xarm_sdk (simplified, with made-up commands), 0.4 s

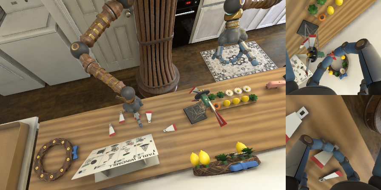R 650 -358 814, -4 -1 -100, -18 98 0, 7, tips 0 -13 163, 138 0 162, 0 14 163, -140 0 162. L 649 237 1151, 64 -1 -77, -2 100 -3, 13, tips 0 16 163, 146 0 157, 0 -16 163, -146 0 158. Base. Camera 1043 -287 1754, -47 2 -88, 20 97 -9
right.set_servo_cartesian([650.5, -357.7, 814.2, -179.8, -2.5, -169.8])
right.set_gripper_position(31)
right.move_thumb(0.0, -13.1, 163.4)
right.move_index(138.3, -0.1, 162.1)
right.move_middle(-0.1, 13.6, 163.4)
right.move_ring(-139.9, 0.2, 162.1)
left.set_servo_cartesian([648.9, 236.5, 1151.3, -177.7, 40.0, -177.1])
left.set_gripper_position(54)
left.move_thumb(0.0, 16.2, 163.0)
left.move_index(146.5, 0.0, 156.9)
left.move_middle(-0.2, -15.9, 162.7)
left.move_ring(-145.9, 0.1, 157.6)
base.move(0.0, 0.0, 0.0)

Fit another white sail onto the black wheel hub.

right.set_servo_cartesian([652.2, -330.0, 878.5, -179.5, 3.2, -169.9])
right.set_gripper_position(0)
right.move_thumb(0.0, -9.1, 160.9)
right.move_index(138.4, -0.1, 162.0)
right.move_middle(-0.1, 6.9, 159.1)
right.move_ring(-140.0, 0.2, 162.0)
left.set_servo_cartesian([648.6, 236.6, 1151.2, -177.6, 40.0, -177.0])
left.set_gripper_position(53)
left.move_thumb(0.0, 15.5, 163.0)
left.move_middle(-0.2, -15.8, 162.8)
left.move_ring(-145.4, 0.1, 158.3)
base.move(0.0, -0.1, 0.0)
